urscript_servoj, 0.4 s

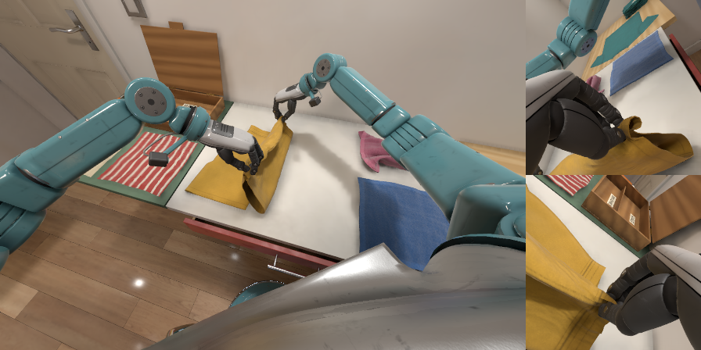R joints 67 39 -42 70 74 -67 -28, 646 -279 207, 3 2 -100, 74 67 4, 0, tips 17 45 122, 20 58 124, 4 52 122. L joints 82 18 -71 96 103 -64 -37, 411 -76 283, -9 -19 -98, 29 93 -21, 0, tips 15 -47 121, 21 -58 126, 3 -55 125. Torso joints 243. Base. Head -20 55. Camera 162 -25 618, 54 -20 -82, -34 -94 0
servoj([1.1631, 0.6827, -0.7252, 1.2157, 1.2937, -1.1745, -0.4929]) # right
rq_move(255) # right
set_thumb([0.017, 0.045, 0.122]) # right
set_index([0.020, 0.058, 0.124]) # right
set_middle([0.004, 0.052, 0.122]) # right
servoj([1.4374, 0.3100, -1.2393, 1.6795, 1.7942, -1.1237, -0.6404]) # left
rq_move(255) # left
set_thumb([0.015, -0.047, 0.121]) # left
set_index([0.021, -0.058, 0.126]) # left
set_middle([0.003, -0.055, 0.125]) # left
set_torso([0.243])
set_base([0.000, 0.000, 0.0000])
set_head([-0.3493, 0.9599])

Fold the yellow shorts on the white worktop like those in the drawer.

servoj([1.2111, 0.5899, -0.7564, 1.1195, 1.2439, -1.1593, -0.4823]) # right
set_thumb([0.020, 0.073, 0.104]) # right
set_index([0.020, 0.034, 0.113]) # right
set_middle([0.005, 0.046, 0.119]) # right
servoj([1.3883, 0.3761, -1.1713, 1.5587, 1.9046, -1.2305, -0.8833]) # left
set_thumb([0.020, -0.076, 0.104]) # left
set_index([0.019, -0.030, 0.112]) # left
set_middle([0.005, -0.043, 0.119]) # left
set_base([0.000, 0.000, -0.0001])
